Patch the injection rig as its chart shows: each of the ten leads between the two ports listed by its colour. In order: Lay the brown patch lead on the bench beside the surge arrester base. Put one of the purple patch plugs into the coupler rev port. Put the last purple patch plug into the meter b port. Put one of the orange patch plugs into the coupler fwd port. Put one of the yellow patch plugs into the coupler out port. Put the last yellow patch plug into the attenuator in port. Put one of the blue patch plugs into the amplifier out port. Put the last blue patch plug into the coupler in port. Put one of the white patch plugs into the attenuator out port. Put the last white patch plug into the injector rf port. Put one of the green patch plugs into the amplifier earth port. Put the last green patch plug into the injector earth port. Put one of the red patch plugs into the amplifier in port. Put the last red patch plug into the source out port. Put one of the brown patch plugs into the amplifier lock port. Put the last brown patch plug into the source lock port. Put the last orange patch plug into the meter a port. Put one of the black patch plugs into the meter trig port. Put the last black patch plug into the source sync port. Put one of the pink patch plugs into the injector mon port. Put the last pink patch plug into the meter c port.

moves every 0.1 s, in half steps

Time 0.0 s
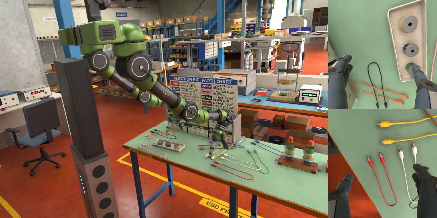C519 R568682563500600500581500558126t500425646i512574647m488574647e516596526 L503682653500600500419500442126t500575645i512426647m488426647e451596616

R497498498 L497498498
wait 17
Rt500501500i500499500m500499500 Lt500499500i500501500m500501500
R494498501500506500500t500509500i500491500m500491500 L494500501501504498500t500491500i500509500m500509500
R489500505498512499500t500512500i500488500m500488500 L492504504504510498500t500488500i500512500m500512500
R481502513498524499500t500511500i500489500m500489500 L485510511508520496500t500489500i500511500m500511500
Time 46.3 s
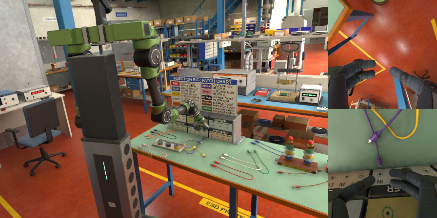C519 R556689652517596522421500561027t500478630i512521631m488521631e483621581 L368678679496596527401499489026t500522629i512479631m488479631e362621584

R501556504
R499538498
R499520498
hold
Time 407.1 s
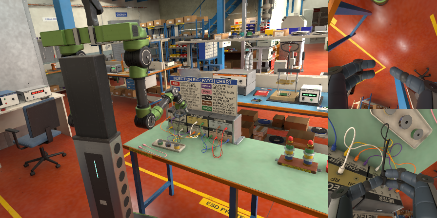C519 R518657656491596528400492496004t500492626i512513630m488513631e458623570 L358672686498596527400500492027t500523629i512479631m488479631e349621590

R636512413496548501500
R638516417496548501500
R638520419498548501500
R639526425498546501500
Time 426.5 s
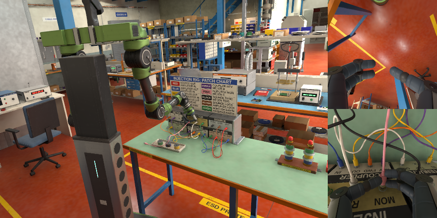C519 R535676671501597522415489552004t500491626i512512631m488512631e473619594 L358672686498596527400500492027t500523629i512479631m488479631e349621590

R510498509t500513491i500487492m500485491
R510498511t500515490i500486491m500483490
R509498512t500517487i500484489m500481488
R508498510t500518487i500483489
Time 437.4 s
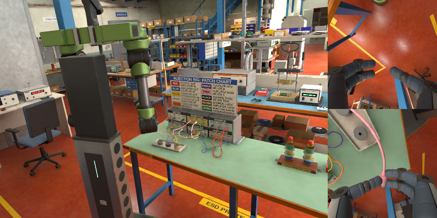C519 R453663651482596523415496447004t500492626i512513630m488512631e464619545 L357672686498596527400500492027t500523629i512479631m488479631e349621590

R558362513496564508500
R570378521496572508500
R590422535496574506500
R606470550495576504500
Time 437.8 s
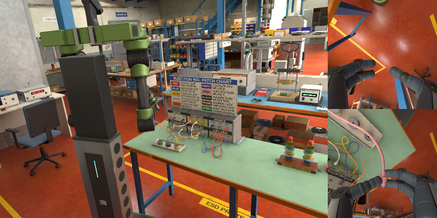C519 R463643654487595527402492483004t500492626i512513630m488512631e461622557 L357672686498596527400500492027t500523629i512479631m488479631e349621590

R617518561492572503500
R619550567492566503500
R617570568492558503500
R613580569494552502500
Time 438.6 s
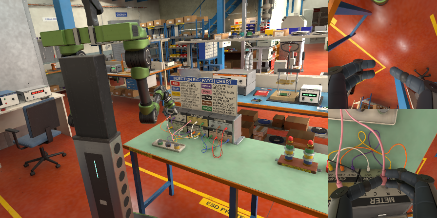C519 R499662676500597524411489544004t500492626i512513630m488512631e463621588 L358672686498596527400500492027t500523629i512479631m488479631e349621590

R562574558500516500500
R548564548
R532548535
R520534525
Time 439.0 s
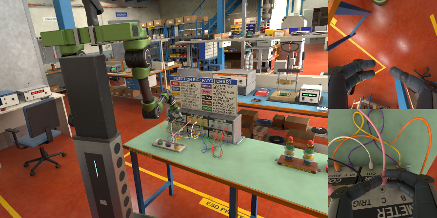C519 R509674685502597524414489551004t500492626i512513630m488512631e467619598 L358672686498596527400500492027t500523629i512479631m488479631e349621590

hold
R504506505t500515490i500486492m500484490
Rt500512493i500488494m500486492
hold
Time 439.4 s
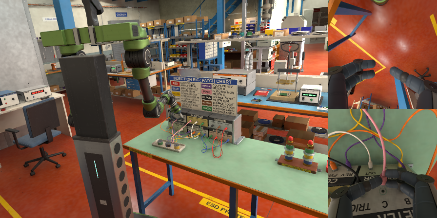C519 R510676687502597524414489551004t500491626i512513630m488512631e468618599 L357672686498596527400500492027t500523629i512479631m488479631e349621590

hold
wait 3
R501498502498498501500
R504498505496496501500
R505498509494494502500
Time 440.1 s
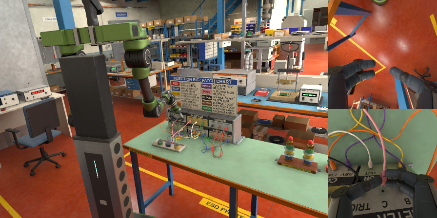C519 R510676687501597523414489550004t500491626i512513630m488512631e468618600 L357672686498596527400500492027t500523629i512479631m488479631e349621590

R508498510494494502500
R509496512
R509496512
R509498512
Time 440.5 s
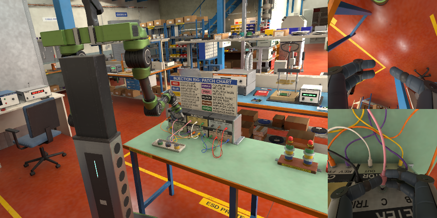C519 R511676689500598521413490548004t500491626i512513630m488512631e469617603 L358672686498596527400500492027t500523629i512479631m488479631e349621590

R509498512
R508498510
R510498511t500515490i500486492m500484491
R508498510t500517488i500484490m500483489
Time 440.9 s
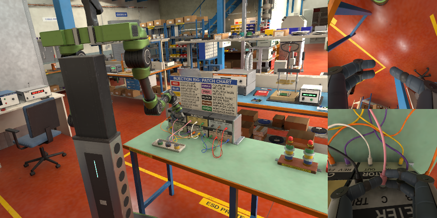C519 R512676690500598521413490548004t500491626i512513631m488512631e470616605 L357672686498596527400500492027t500523629i512479631m488479631e349621590

Rt500518486i500483489m500481488
hold
hold
R509498514
R513496519
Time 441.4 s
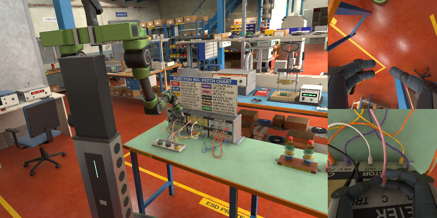C519 R513676690500598521413490548004t500492626i512513630m488512631e470616606 L357672686498596527400500492027t500523629i512479631m488479631e349621590

R517496523
R517494523
R517494523
hold
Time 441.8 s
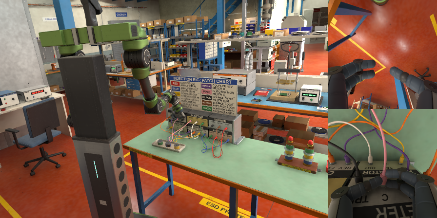C519 R513676691500598520413490548004t500492626i512514630m488512631e471615607 L357672685498596528400500492027t500523629i512479631m488479631e349621590

R513496517
R505496509
R501498502
R497498497
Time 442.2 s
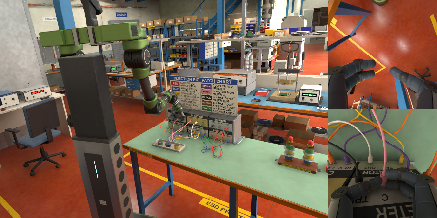C519 R513676691500598521413490548004t500492626i512513630m488512631e471615606 L357672686498596527400500492027t500523629i512479631m488479631e349621590

hold
R497498497
hold
hold
hold
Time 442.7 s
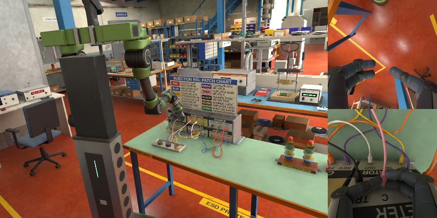C519 R513676691500598521413490548004t500492626i512513630m488512631e471616606 L358672686498596527400500492027t500523629i512479631m488479631e349621590

Rt500511492i500488493m500487492
R499498498t500498500i500499498m500499497
Rt500487503i500507500m500508499
Rt500486504i500509501m500510500
R500500500t500485504i500509501m500510501
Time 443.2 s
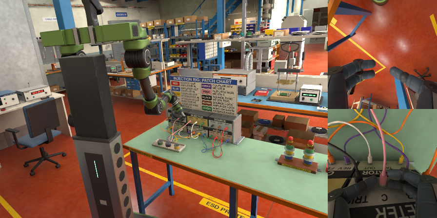C519 R513675691500598521413490548021t500481629i512519630m488519630e470616606 L357672686498596527400500492027t500523629i512479631m488479631e349621590

Rt500494502i500504501m500505501
Rt500496501i500501500m500501500
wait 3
R501500497
R500498496
R500490496
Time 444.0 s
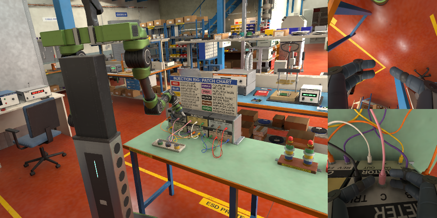C519 R513675691500598521413490548027t500477629i512522631m488521631e470615606 L357672686498596527400500492027t500523629i512479631m488479631e349621590

R499480492
R489464483
R477448468t500501500
R456436446
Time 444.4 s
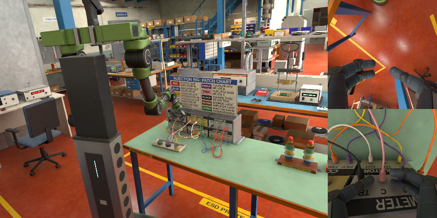C519 R512671689500598521413490548029t500476630i512522631m488521631e470617603 L358672686498596527400500492027t500523629i512479631m488479631e349621590

R443430425t500502500
R431430411
R427434406
R434444414
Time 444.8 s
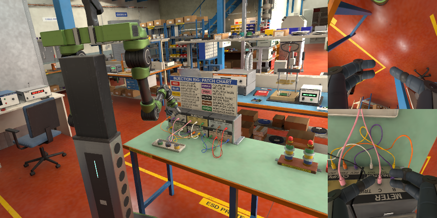C519 R502660677500598521413490548027t500478630i512522631m488521631e464621591 L357672686498596527400500492027t500523629i512479631m488479631e349621590

R443456425
R458468445
R471480462
R485488478
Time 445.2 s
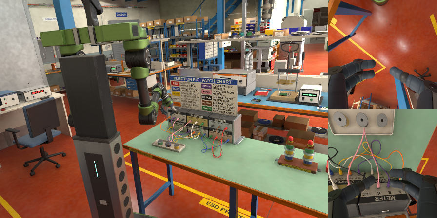C519 R494653666500598521413490548027t500478630i512522631m488521631e461622582 L357672686498596527400500492027t500523629i512479631m488479631e349621590

hold
hold
hold
hold
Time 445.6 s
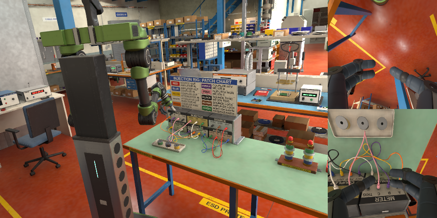C519 R493653665500598521413490548027t500478630i512522631m488521631e461622581 L358672686498596527400500492027t500523629i512479631m488479631e349621590

hold
hold
hold
hold
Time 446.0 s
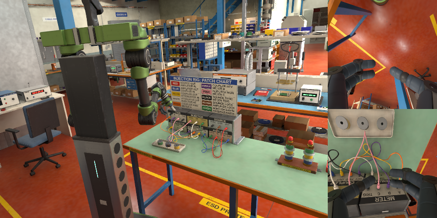C519 R493653665500598521413490548027t500478630i512522631m488521631e461622581 L357672686498596527400500492027t500523629i512479631m488479631e349621590

hold
hold
hold
hold
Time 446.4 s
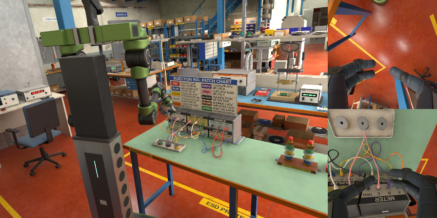C519 R493653665500598521413490548027t500478630i512522631m488521631e461622581 L357672686498596527400500492027t500523629i512479631m488479631e349621590

done
